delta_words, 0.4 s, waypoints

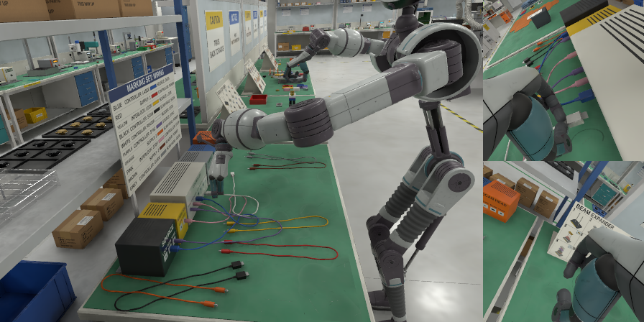R 275 365 1836, 0 100 0, -95 0 30, 10, tips 24 37 133, 26 80 135, 9 54 93. L -126 630 1120, -9 100 -1, -1 0 100, 0, tips 24 -47 133, 28 -67 135, 9 -55 82. Base. Camera 675, -2 40 92, 100 5 0

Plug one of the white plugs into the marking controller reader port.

R near 1 open 1t500500500i500500500m500500499 L left 6 down 2 away 1 tipleft 1t501496499i500503499m500499499 B500500500
